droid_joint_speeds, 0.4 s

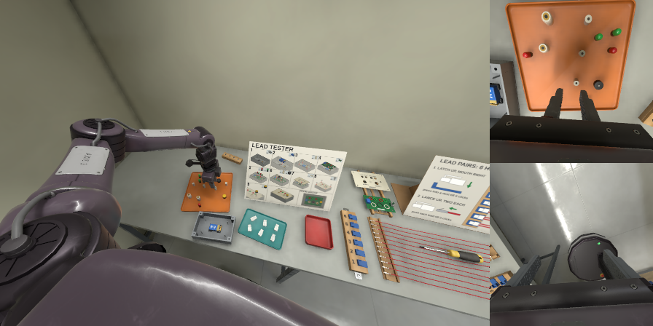R joints 65 130 -107 133 -52 -11 4, 136 -449 161, 0 0 -100, -99 12 0, 110. L joints 78 54 -107 80 -62 -2 41, 489 353 83, 0 0 -100, 97 25 0, 29. Torso joints 829. Base. Head 23 49. Camera 126 30 758, 61 26 -75, 39 -92 0

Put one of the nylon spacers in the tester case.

[0.00, 0.00, 0.00, 0.00, 0.00, 0.00, 0.00, 0.00, -0.09, -0.11, -0.01, -0.21, 0.09, 0.05, -0.08, 0.74, 0.000, 0.000, 0.000, 0.000, 0.00, 0.00]
